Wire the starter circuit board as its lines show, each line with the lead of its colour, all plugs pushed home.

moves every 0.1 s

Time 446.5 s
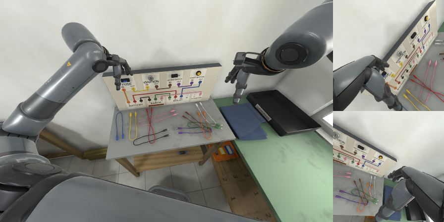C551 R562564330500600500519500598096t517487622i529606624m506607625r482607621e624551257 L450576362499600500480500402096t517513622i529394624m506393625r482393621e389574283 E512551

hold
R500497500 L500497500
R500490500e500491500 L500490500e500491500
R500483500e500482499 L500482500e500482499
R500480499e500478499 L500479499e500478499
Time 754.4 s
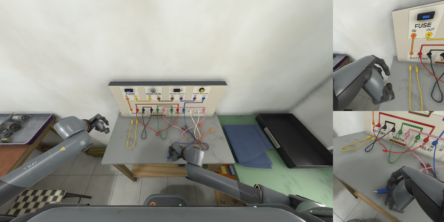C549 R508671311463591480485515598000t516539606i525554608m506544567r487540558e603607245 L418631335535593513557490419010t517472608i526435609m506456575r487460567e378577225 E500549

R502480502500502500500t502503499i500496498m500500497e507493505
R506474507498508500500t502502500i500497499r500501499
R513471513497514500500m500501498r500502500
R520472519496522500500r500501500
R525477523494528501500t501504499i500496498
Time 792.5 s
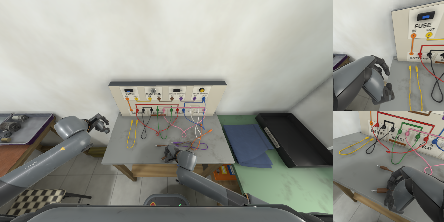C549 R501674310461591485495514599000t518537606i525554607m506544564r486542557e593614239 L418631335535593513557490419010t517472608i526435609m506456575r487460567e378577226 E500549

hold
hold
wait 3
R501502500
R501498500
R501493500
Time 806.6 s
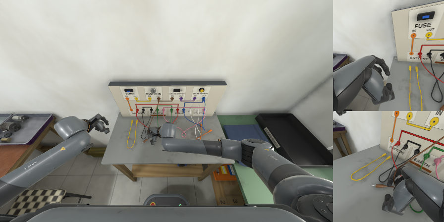C549 R474664334466590473466514593010t517527608i526565609m506543574r487540567e581598287 L418631335535593513557490419010t517472608i526435609m506456575r487460567e378577225 E500549

R495505501500500499500t500502500i500497500
R490509504500499499500t500501499i500499499
R485517508500497499500t501504498i500496498m500500499r500500499e479500509
R482524509500496499500t500503500i500499500m500500501r500500501
R486521505499497498500t500502500i500497500m500501500r500500499
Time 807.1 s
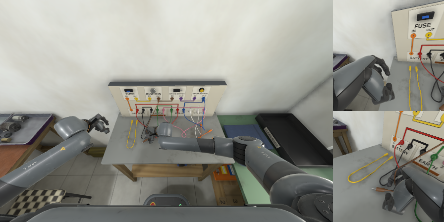C549 R469670338467591473463513592006t518531607i525563608m506543574r487540566e573599290 L418631335535593513557490419010t517472608i526435609m506456575r487460567e378577225 E500549

R492517498t500504499i499494498m500500497r500500497
R495514493499499499500t500499500i500501500m500500501r500501500
R495512491t500499500i500499500m500500501r500500501
R495511491t500503499i499496499m500500499r500500499 L498500499500499500500
Rt500499500i500499500m500500501r500500501
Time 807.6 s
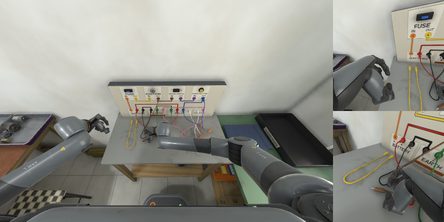C549 R468673340466590474462513592005t518532607i525563608m506544574r487540566e570600290 L418631335535593513558490419010t517472608i526435609m506456575r487460567e378577225 E500549

R494510491t500503500i500496499m500499499r500500499
Rt500498501i500500501m500500502r500500502
Rt500503500i500497499m500499500r500500499
Rt501505498i500494497m500500497r500500497
R495509491t501508497i499491496r500500497
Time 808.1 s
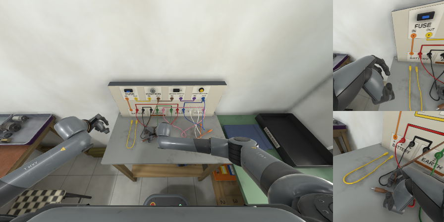C549 R468673340466590474463512592002t518535606i525562608m506544573r487541565e570600290 L418631335535593513558490419010t517472608i526435609m506456575r487460567e378577225 E500549

R497505492m500500497r500500497
R498502493t499494502i500502502m500500504r500500504
R496506491498497496500i501505504m500500506 L499500500
R493510489497496495500t499493503m500500506r500500505
R493512490i500502502m500500504r500500503
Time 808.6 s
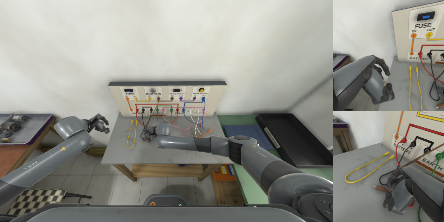C549 R468672339468591472461514591005t517532607i525563610m506544575r487540567e570599291 L418631335535593513558490419010t517472608i526435609m506456575r487460567e378577225 E500549

R494513491i500499501
R495513490
Ri500498500r500500499 L498501500
R495512490i500497500m500500499
hold
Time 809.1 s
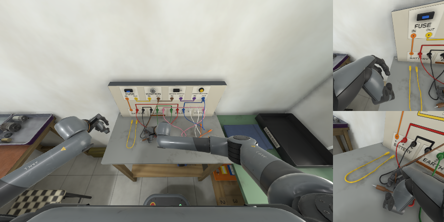C549 R468673340468591472461514591006t517532608i525564610m506544577r487540568e570599291 L418631335535593513558490419010t517472608i526435609m506456575r487460567e378577226 E500549

Rt500502500i500498499m500500498r500500499
R497509491t500504500i500499499r500500499
R498507493r500500499
Rt500503500
Rt500502500
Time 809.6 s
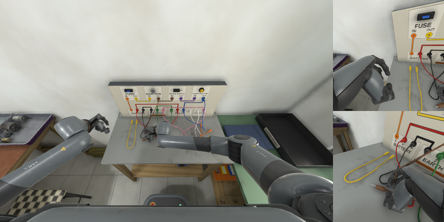C549 R468673340468591472460514591002t517535608i525563609m506544575r487540567e570598291 L418631335535593513558490419010t517472608i526435609m506456575r487460567e378577225 E500549

Rt500502500i500499500
Rt500502500
Rt500503500
Rt500503500
Rt500503500
Rt500503500
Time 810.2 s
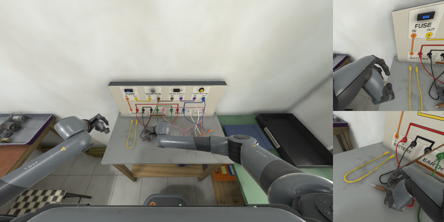C549 R468673340469591472460515591000t517540608i525564609m506544575r487540567e570598292 L418631335535593513558490419010t517472608i526435609m506456575r487460567e378577225 E500549

Rt500503500
Rt500503500
R496504491t500504500
R496500488t500504500
R496496484t500501499i500497499
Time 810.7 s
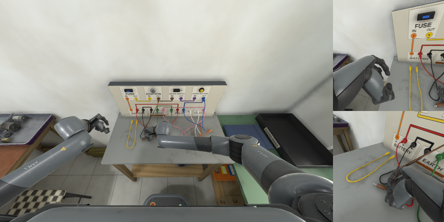C549 R469671338469591472460515591000t517545608i525564609m506544575r487540567e571598291 L418631335535593513558490419010t517472608i526435609m506456575r487460567e378577225 E500549

R496491481t501504497i500492497m500499498r500500497
R497484476499500497500t500502499i500498499m500499500r500500499e509497500
R499478470498503497500t501505498i500496498m500500498r500500498e513498497
R503475465497510498500t501507497i500495498m500500497r500500497e516505489
R508474464497517499500t501507496i499493497e516511481
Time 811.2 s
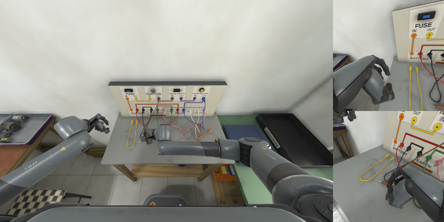C549 R471658325467590473472517594000t518550605i525560608m506544572r487541564e579598288 L418631335535593513558490419010t517472608i526435609m506456575r487460567e378577225 E500549

R513477474497524499500t501506497m500500497r500500497e512514479
R515482486497528499500i499493497m500500497r500500497e506514480
R518484496497530500500m500500497e502514482
R519486501497531501500m500500497r500500497e499513483
R520488503497532501500m500500497e496513484 L501501501500501500500
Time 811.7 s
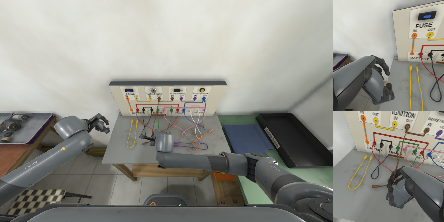C549 R480649321455589490523523595000t518550605i525559608m506544567r487541559e583606278 L418631335535593513558490419010t517472608i526435609m506456575r487460567e379577225 E500549

R520487504497532501500m500500497r500501498e493512486 L501500501
R520487509498532502500m500500497r500501498e490511488
R518487513498531502500m500501498e487510491
R518488516498531502500m500501498r500501499e483510494 L499500499
R518487519499532502500r500501499e481509496
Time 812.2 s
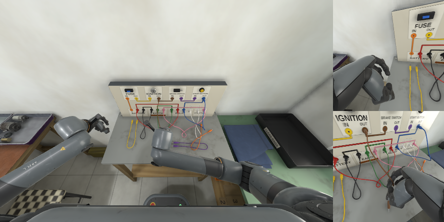C549 R490641329452587514570528566000t518550605i525559608m506545564r487542557e578612272 L418631335535593513557490419010t517472608i526435609m506456575r487460567e379577225 E500549

R518487520499532503500e479507498
R519487521499532503500e478505500
R518488524499531502500e477503504
R517488529500531502500e474500508
R517487533501531503500e473497512
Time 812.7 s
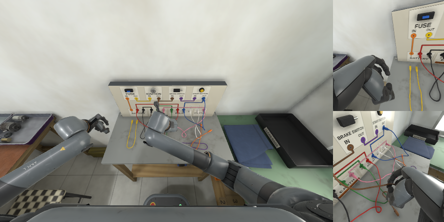C549 R500634343463584539593534515000t518550605i525559608m506545563r486542556e565614273 L418631335535593513557490419010t517472608i526435609m506456575r487460567e379577225 E500549

R516487535501530503500e466498508
R517488538501530502500e452498502
R516492539501529502500e452493505
R511498536501522501500e474485518
R507502534502515501500e494481526
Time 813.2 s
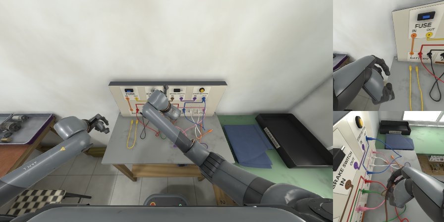C549 R508630364483583553588538470000t517550605i525559608m506545563r486542556e546610278 L418631335535593513557490419010t517472608i526435609m506456575r487460567e379577225 E500549

R506504528502508501500e501484522
R503505519e502489515
R500503509e502494508
Re501499503
hold
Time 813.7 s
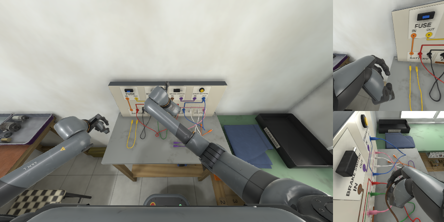C549 R509632371485582555586539466000t517550605i525559608m506545563r486542556e546605286 L418631335535593513557490419010t517472608i526435609m506456575r487460567e379577225 E500549

hold
R499497498500499500500
R497494494501497501500
R494489490502494502500
R492485487502492503500
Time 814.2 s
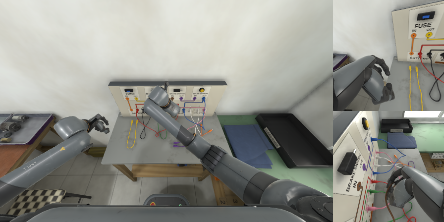C549 R507628368479581556587541473000t517550605i525559608m506545563r486542556e547606284 L418631335535593513557490419010t517472608i526435609m506456575r487460567e379577225 E500549

R489481485503489505500
R488479483503488506500
R488479482503488506500
R487480481503487506500e509506492
R486481481503487506500
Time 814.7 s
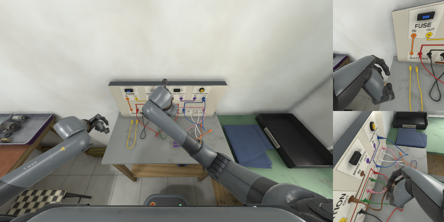C549 R499617358458574553586552496000t517550605i525559608m506545563r486542556e552611278 L418631335535593513557490419010t517472608i526435609m506456575r487460567e379577225 E500549

R486481480502487506500
R485482480502486507500
R485484480502486507500t502505497i500494497
R485486478501486507500
R485488478501486508500e506505492
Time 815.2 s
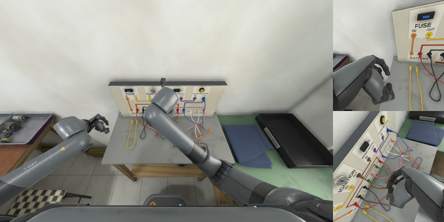C549 R490607346436565541576562520000t517550605i525559608m506545563r486542556e554614273 L418631335535593513557490419010t517472608i526435609m506456575r487460567e379577225 E500549

R486490481501487507500e511502497
R488493483500489506500e514500500
R491496487500492505500e513499501
R494499491500494503500e510499501
R496499495e505500501
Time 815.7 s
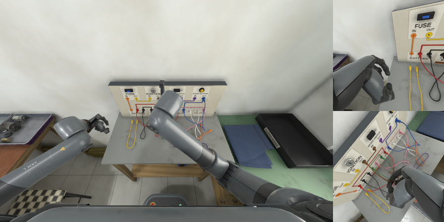C549 R484605338425558530566568532000t517550605i525559608m506545563r486542556e560614273 L418631335535593513557490419010t517472608i526435609m506456575r487460567e378577225 E500549

R499499498500499501500e502500500
hold
hold
hold
hold
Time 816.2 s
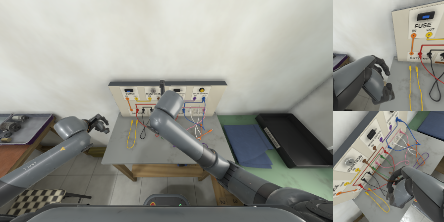C549 R484604338424558530565569532000t517550605i525559608m506545563r486542556e560614273 L418631335535593513557490419010t517472608i526435609m506456575r487460567e379577225 E500549

R500500500
hold
hold
hold
hold
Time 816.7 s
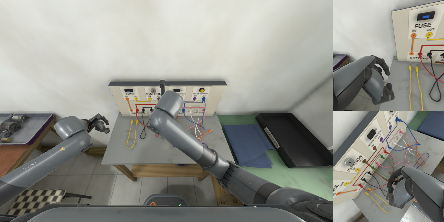C549 R484604338424558530565569532000t517550605i525559608m506545563r486542556e560614273 L418631335535593513557490419010t517472608i526435609m506456575r487460567e379577225 E500549

hold
hold
hold
hold
hold
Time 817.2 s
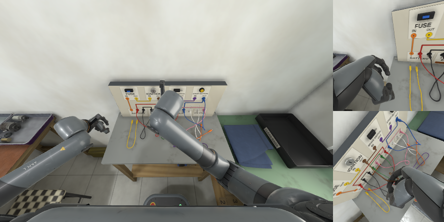C549 R484604338424558530565569532000t517550605i525559608m506545563r486542556e560614272 L418631335535593513557490419010t517472608i526435609m506456575r487460567e379577225 E500549

R496502497e501499502
R491505493e503498504
R486508490e504497505
R482510487e499498502
R477512484e492501498
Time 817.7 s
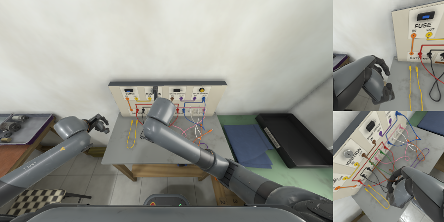C549 R477609333424558530565569532000t517550605i525559608m506545563r486542556e561614274 L418631335535593513557490419010t517472608i526435609m506456575r487460567e378577225 E500549

R472514481499500500500e487503496
R472517481e486502496
R473520481499500498500e486503494
R476524483499500496500e483504491
R479527485499500495500
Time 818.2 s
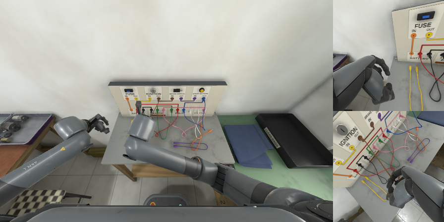C549 R463621324427562529568566531000t517550605i525559608m506545563r486542556e553615271 L418631335535593513557490419010t517472608i526435609m506456575r487460567e378577225 E500549

R482530488498501494500
R486533491497501491500
R494535494497500487500
R502535497497500483500e489495507
R509533501497500481500e491492513
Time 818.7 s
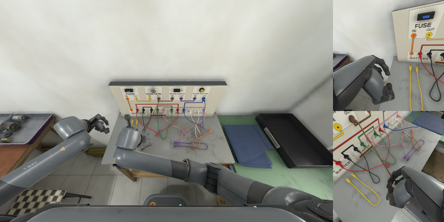C549 R460640322444579526582550528000t517550605i525559608m506545563r486542556e547614271 L418631335535593513557490419010t517472608i526435609m506456575r487460567e379577225 E500549

R516530505496500480500e493491514
R521528506496500480500e495493511
R523526505497500482500e497495507
R525523505497500485500e501499502
R528522506498500487500e504502499
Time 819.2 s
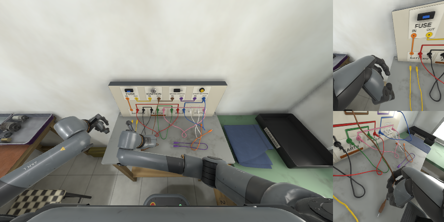C549 R473655325473594520594522526000t517550605i525559608m506545563r486542556e545611276 L418631335535593513557490419010t517472608i526435609m506456575r487460567e379577225 E500549

R530521507498500489500
R531519507498499490500
R528515506498499493500
R524511505499500495500
R519507504499500497500
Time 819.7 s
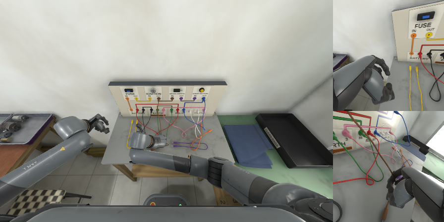C549 R489664328487598517596508526000t517550605i525559608m506545563r486542556e551612276 L418631335535593513557490419010t517472608i526435609m506456575r487460567e378577225 E500549

R514505503499500498500
hold
R501500500
hold
hold
hold
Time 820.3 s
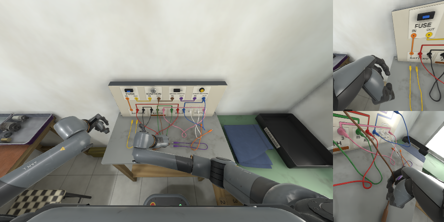C549 R491664329488598516596507526000t517550605i525559608m506545563r486542556e553613276 L418631335535593513557490419010t517472608i526435609m506456575r487460567e379577225 E500549

Rt501501501i500498502m500499504r500500501
Rt498484514i501515515m500499524r501494511
Rt495463519i503536518m500516549r501503544
Rt499446514i504544510m500548554r498535562
Rt502455504m500563536r495564551
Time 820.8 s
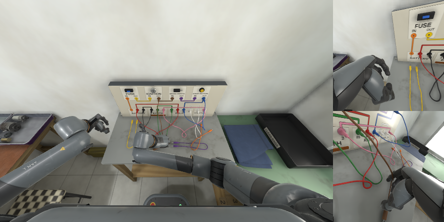C549 R491664328488598516596508526060t514508625i528598625m506572620r486555612e553613276 L418631335535593513557490419010t517472608i526435609m506456575r487460567e379577225 E500549

Rt504471498r495561522
Rt502486497i500505499
Ri500501500m500507499r499514497
Ri500501500
Rr500503499
